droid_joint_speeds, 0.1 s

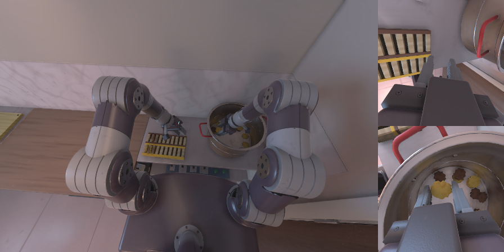R joints 6 17 41 98 56 28 -141, 439 -137 943, 16 38 -91, 98 -13 12, 45. L joints -1 5 52 97 54 34 -54, 391 82 959, 6 -45 -89, -13 -89 44, 32. Torso joints 749. Base. Camera 12 6 1612, 55 5 -83, 9 -100 0

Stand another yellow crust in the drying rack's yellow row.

[0.32, -0.30, 0.08, -0.03, 0.35, 0.65, -0.42, 0.57, -0.47, 0.05, -0.10, -0.31, 0.45, 0.24, 0.13, 0.66, 0.000, 0.000, 0.000, 0.00]
